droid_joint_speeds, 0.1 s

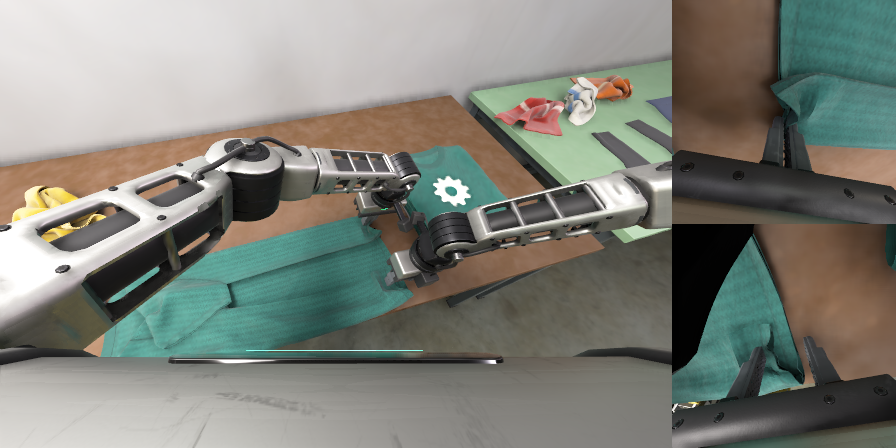R joints 79 47 -125 123 -124 51 -107, 282 -152 820, 0 15 -99, 26 -96 -15, 48. L joints 69 -18 -107 45 -107 77 -95, 447 -87 816, 10 19 -98, -26 95 16, 4. Torso joints 479. Base. Head 0 58. Camera 108 0 1338, 53 0 -85, 0 -100 0

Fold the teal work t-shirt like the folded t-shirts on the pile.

[-0.03, 0.00, -0.01, -0.01, -0.04, -0.01, 0.02, 0.57, 0.00, 0.00, 0.00, 0.00, 0.00, 0.00, 0.00, 1.00, 0.000, 0.000, 0.000, 0.00, 0.00, 0.00]
